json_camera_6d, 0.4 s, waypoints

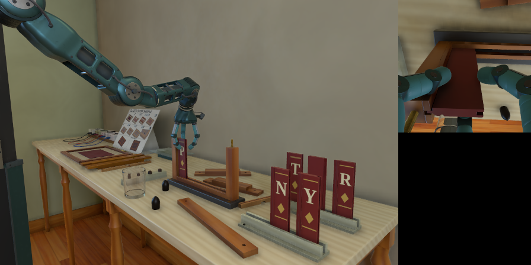R -61 53 1122, -4 99 11, 19 12 -97, 35, tips 0 -27 152, 22 13 152, -22 13 152. Base. Camera 364, -2 -99 -13
{"arm": {"position": [-0.061, 0.053, 1.122], "rotation": [0.981, 0.014, 0.194, 0.191, 0.118, -0.974], "gripper": 0.035, "thumb": [0.000, -0.027, 0.152], "index": [0.022, 0.013, 0.152], "middle": [-0.022, 0.013, 0.152]}, "base": [0.000, 0.000, 0.000]}

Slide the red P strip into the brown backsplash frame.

{"arm": {"position": [-0.040, -0.002, 1.101], "rotation": [0.936, -0.082, 0.343, 0.347, 0.038, -0.937], "gripper": 0.036, "thumb": [0.000, -0.026, 0.152], "index": [0.024, 0.013, 0.153], "middle": [-0.023, 0.013, 0.152]}, "base": [0.000, 0.000, 0.000]}
